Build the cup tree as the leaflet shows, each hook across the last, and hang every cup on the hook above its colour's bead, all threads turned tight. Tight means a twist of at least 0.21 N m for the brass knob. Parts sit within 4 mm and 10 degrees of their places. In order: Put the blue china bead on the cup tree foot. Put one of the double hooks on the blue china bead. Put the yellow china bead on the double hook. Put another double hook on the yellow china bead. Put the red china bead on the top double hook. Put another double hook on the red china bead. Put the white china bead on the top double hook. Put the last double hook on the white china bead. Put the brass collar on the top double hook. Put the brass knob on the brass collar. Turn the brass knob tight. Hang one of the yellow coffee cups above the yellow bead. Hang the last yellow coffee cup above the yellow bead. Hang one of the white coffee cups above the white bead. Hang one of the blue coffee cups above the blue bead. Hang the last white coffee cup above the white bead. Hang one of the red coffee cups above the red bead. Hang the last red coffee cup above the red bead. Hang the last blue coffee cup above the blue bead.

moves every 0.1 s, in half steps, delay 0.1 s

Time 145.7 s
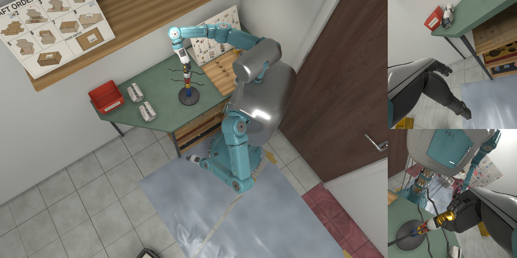C569 R474854487500600500541500409028t515525625i524567626m507568625e529816517 L489946360500600500589500454096t515512623i521394624m504394625e549852309

R499502503500528500500t501514497i499495499m500495498
R499502503501574502500t501517496i499492498m500493497
R501502502501606502500t502515496e579528585
R501502502498616501500m500492498
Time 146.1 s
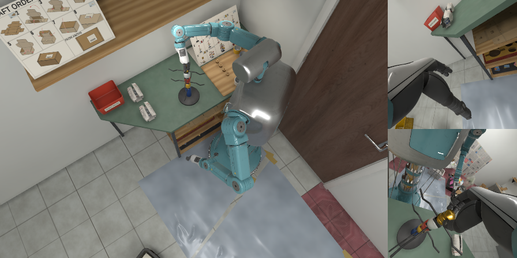C569 R474854488500600502498502400025t515528624i524568625m506568625e538820527 L489946360500600500589500454096t515512623i521394624m504394625e549852309

R498500501498616501500
R498500501498614501500
R498502501498610501500i498492498
R500502500498608501500
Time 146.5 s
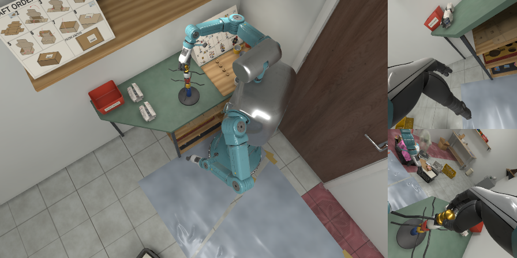C569 R475854488501600501426501433025t516528624i524568625m507568625e552821538 L489946360500600500589500454096t515512623i521394624m504394625e549852308

R498502501499608503500e512502507
R498502501501612502500
R498500501500616500500
R497500502498618501500
